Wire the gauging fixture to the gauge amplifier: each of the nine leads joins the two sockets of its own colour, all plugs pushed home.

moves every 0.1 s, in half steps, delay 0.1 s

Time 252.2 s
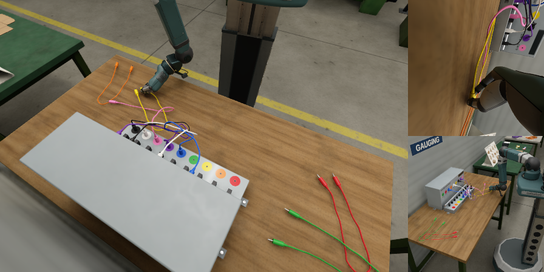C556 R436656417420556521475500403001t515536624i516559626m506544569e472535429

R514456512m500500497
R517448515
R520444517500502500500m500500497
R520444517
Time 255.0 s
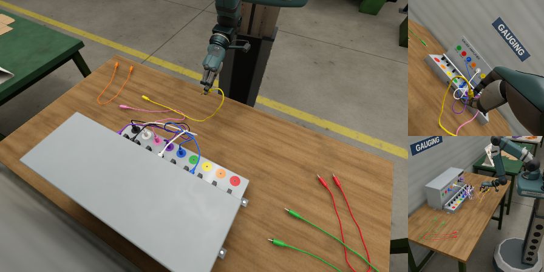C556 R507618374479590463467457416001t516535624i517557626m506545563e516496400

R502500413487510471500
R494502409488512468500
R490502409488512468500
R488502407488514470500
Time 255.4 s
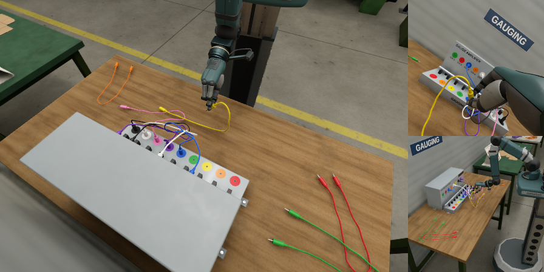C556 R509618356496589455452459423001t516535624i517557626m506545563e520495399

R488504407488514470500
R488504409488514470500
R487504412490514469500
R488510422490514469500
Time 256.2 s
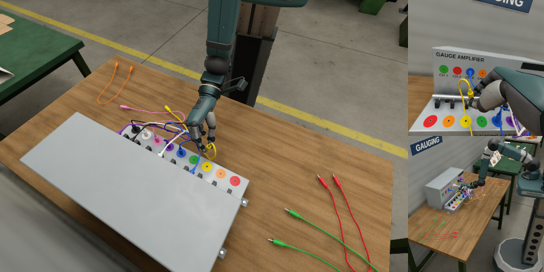C556 R506623322522577440423476441001t516535624i517557626m506545563e521506394

R496556499492512482500
R497546503494508487500
R499532503498504492500
R498516501499502496500
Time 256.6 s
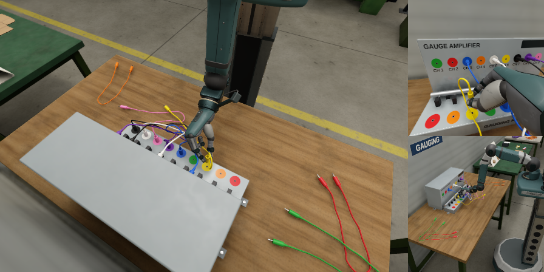C556 R506632321527570434416484448002t515535625i517557626m506545563e520517390

hold
R498502501
hold
hold
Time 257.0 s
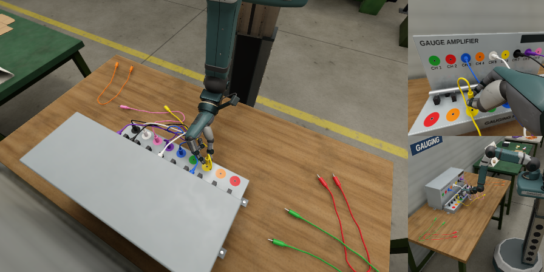C556 R505636321528569433415486450002t515534625i517557626m506545563e520519390

hold
R498512501502504493500
R498524501504506486500
R498524501505506488500
R498514501
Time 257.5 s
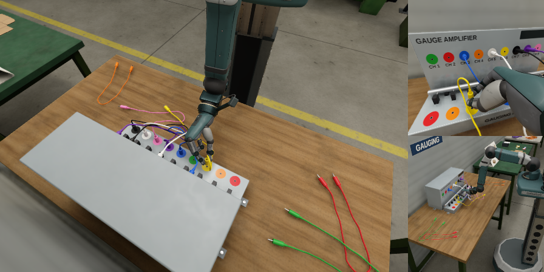C556 R505638321530569434413491451002t515534625i517557626m506545563e520521390

R498510501
R500508500
R500506500
hold
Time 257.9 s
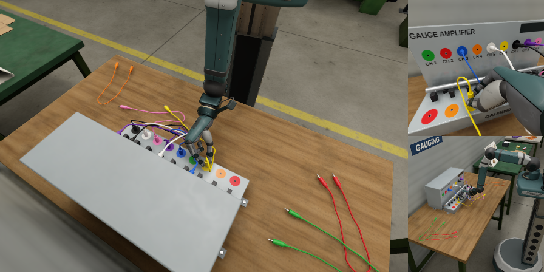C556 R505640321530569434412493452002t516534625i517557626m506545563e519523389

hold
R500506500i502485494
R500508500t501516495i502484494
R500508500
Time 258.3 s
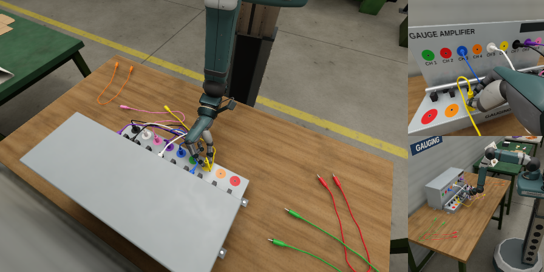C556 R505640321530569434412493452002t516534625i517557626m506545563e519523389

hold
hold
R503508501t500519493i503481492
R503510501t501520493i504480492
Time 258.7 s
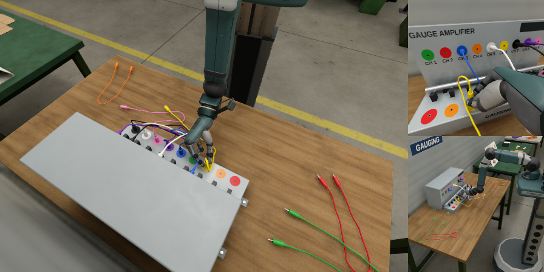C556 R505641321530569434412493453001t517535625i516557626m506545563e519523389

R503514501
R503516503
R500512500
hold
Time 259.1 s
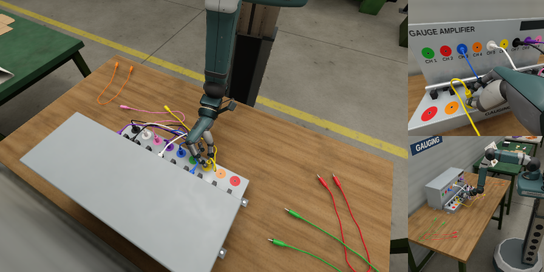C556 R506642321531569434412493452001t518534625i526555626m506545563e520524389

hold
R499502496508496504500t499518494i492484493m500500501
R500494494517492507500t498511496i491493496m500499505
R499492492519490509500t498502499i492501499m500499506
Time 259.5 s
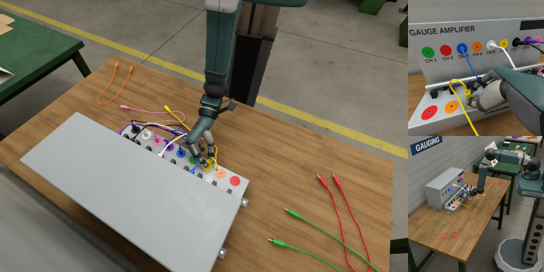C556 R506642321531570435413493452001t518535625i525556626m506545563e520523389

R500494494521490508500t499498500i496504500m500498508
R500492494521490506500i498503500m500499507
R499490492519490507500i498502499m500500502
R499490492519488507500i499501499m500500502
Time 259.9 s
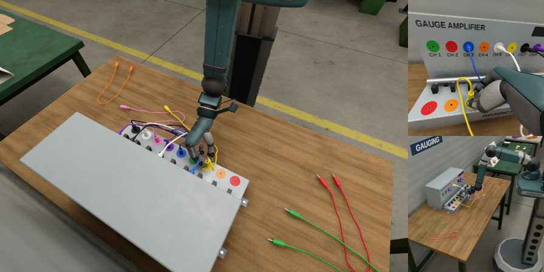C556 R506641320531580448417496445003t515533625i516560626m507543572e520517390

R500490494519490507500m500501502
R501492496511494503500
hold
hold
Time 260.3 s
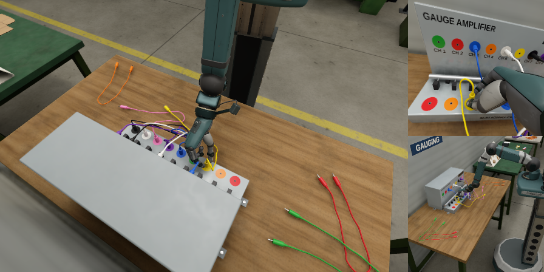C556 R506639320531586460421500439005t515533625i515561625m507544574e521513391

Rt500506500i500496501
hold
Rt500502500i500495500
Rt501515495i502486495m500499499
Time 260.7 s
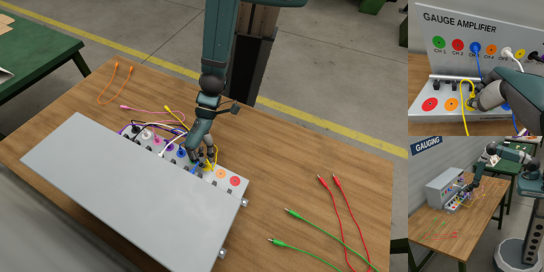C556 R506639320531586460421500439002t515535625i515560626m507544574e521513391

Rt503527489i505473488m500500497
Rt505537482i507466481
Ri507466482m500500497
R501504502m500500497
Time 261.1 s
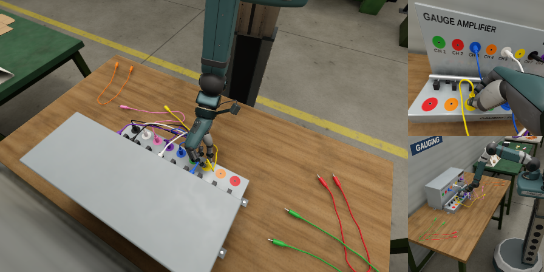C556 R506639320531586460421500439000t515536625i516558626m507544572e521513391

R501508504m500500497
R502514506m500500497
R502520508
R502522508m500500497
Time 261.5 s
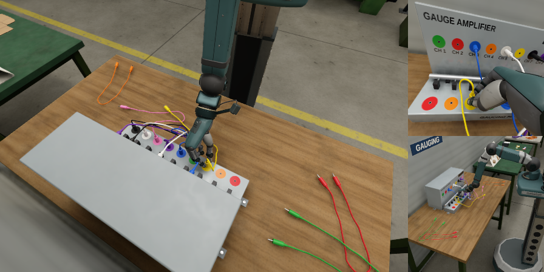C556 R506640320531586460421500439000t515537625i516558626m507544569e521514391

R505522509
R506524506504498501500
R506526506m500500497
R506528505
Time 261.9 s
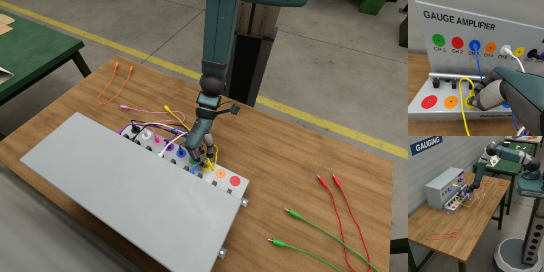C556 R506640320530586459421499439000t516537624i516558626m507544566e521515391

R505528503504500499500
hold
hold
hold
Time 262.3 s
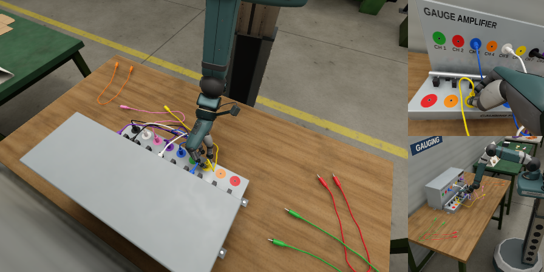C556 R506642320530586459421499439000t516537624i516558626m507544564e521516390

hold
R503510501t503532484i506468483m500501500
R500502500t502520492i504480491m500500502
R498502501t500501498i500497498m500499505
Rt500492500i498506499m500499509
